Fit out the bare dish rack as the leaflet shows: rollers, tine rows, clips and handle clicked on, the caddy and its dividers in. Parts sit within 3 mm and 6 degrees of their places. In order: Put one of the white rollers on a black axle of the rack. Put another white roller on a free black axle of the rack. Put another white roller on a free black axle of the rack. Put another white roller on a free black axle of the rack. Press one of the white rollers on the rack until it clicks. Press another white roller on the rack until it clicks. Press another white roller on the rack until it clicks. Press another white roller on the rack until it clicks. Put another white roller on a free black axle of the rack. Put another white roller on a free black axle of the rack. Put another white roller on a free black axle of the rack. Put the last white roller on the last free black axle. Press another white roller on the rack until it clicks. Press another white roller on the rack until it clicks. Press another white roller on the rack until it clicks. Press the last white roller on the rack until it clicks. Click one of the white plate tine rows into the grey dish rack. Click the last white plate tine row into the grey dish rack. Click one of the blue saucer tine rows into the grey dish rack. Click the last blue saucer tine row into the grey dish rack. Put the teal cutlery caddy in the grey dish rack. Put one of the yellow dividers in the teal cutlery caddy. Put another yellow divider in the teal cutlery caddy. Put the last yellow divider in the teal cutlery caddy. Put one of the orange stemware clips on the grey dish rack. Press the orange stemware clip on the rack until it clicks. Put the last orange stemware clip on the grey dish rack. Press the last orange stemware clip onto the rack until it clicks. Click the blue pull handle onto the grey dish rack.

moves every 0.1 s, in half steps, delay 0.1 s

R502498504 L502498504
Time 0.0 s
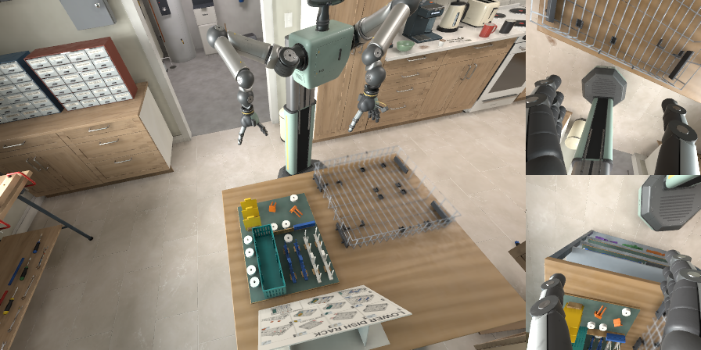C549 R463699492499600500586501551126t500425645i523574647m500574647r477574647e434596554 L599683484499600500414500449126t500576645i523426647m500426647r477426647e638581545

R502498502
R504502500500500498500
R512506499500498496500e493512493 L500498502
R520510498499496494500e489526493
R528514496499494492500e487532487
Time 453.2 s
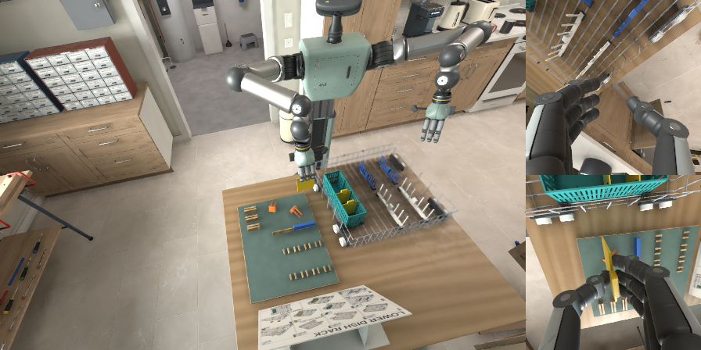C549 R531693415510598485517483403000t500490644i523505646m500506647r477507647e466607469 L661680448502596471559522578036t500527645i523474646m500474646r477474647e708609523

R607500550496500495500e556496470
R607500550e564498468
R602502549497500497500e568498469
R593510545496500495500e563506472
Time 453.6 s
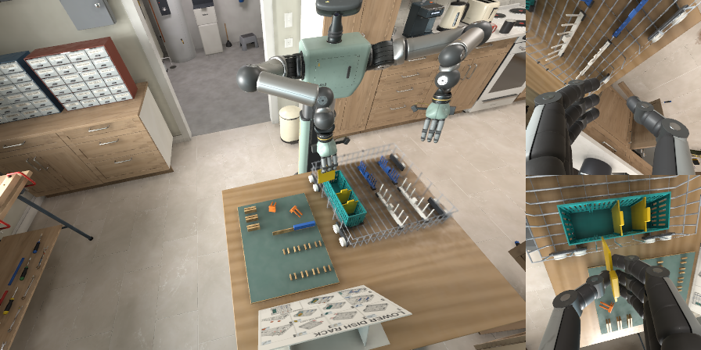C549 R552693425513598483516481403000t500490644i523505646m500506647r477507647e476606464 L661680448502596471559522578036t500527645i523474646m500474646r477474647e708609523

R560528529e541526476
R525544514
R501532504
hold
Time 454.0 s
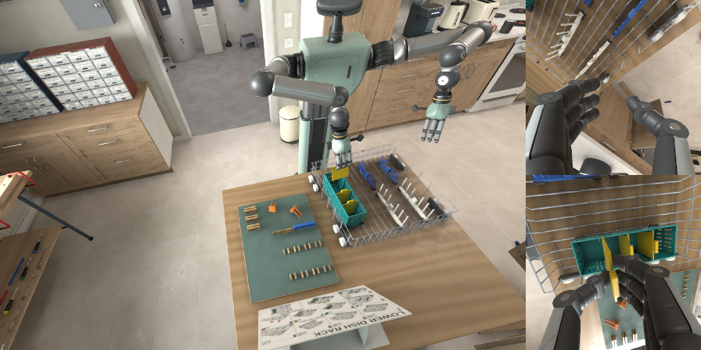C549 R567699431515597482516480403000t500490644i523505646m500506647r477507647e486610459 L662680448502596471559522578036t500527645i523474646m500474646r477474647e708609523

R497500503
hold
hold
R498504499502498499500
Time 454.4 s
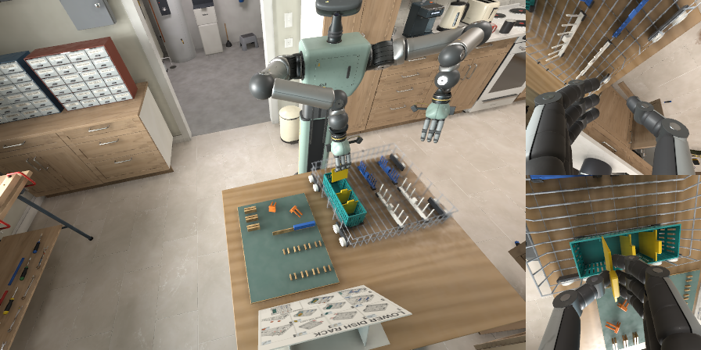C549 R566701431515597482516480403000t500490644i523505646m500506647r477507647e486611458 L661680448502596471559522578036t500527645i523474646m500474646r477474647e708609523

R493512498504496501500
R492512500502498506500
R496506501499500511500
R507502504496500516500i500496498r500493496
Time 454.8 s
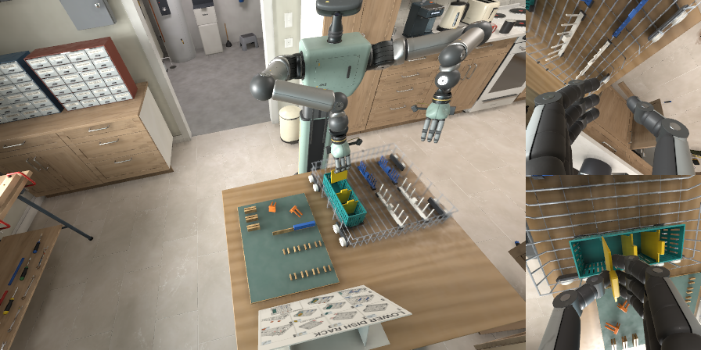C549 R565703430512598484518481403000t500490644i523505646m500506647r477507647e488611458 L661680448502596471559522578036t500527645i523474646m500474646r477474647e708609523

R512504507496500518500
R509502504497500511500
hold
R494498502i500494498r500495498
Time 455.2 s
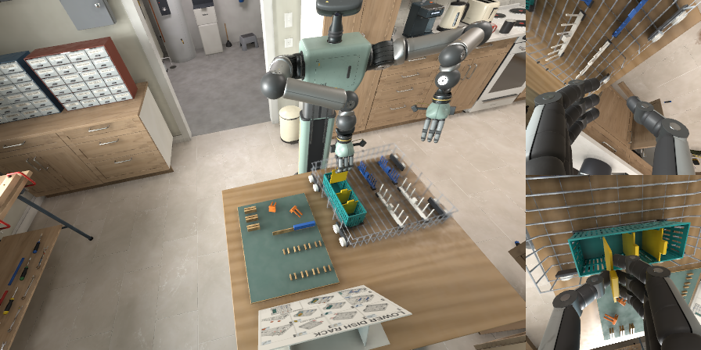C549 R568704431503598482520481404000t500490644i523506646m500506647r477506646e496610456 L662680448502596471559522578036t500527645i523474646m500474646r477474647e708609523

hold
R497498503
hold
hold
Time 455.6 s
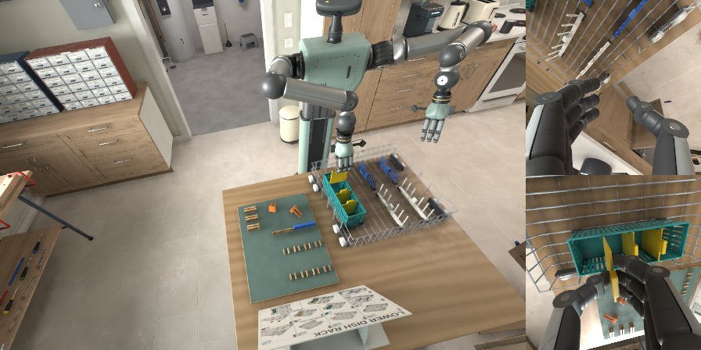C549 R567704431503598481520481404000t500490644i523506647m500506647r477507646e496610456 L661680448502596471559522578036t500527645i523474646m500474646r477474647e708609523

R497498503499498498500
R493498504501496496500
hold
hold
